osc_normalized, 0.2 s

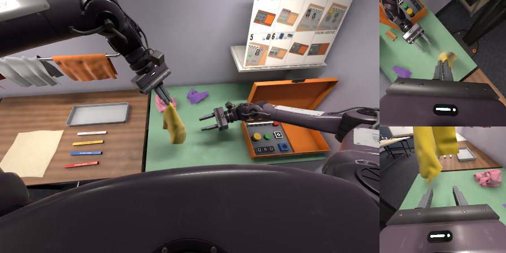R 434 -106 130, -4 95 -31, 100 4 -1, 50. L 422 41 351, -28 -38 -88, -70 71 -8, 2. Base. Head -6 62. Camera 120 -8 708, 47 -5 -88, -10 -99 0

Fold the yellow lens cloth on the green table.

[0.006, -0.004, 0.006, -0.001, -0.011, 0.037, 0.09, -0.011, 0.004, -0.002, 0.036, -0.026, -0.171, 0.92, 0.000, 0.000, 0.000, 0.000, 0.000]
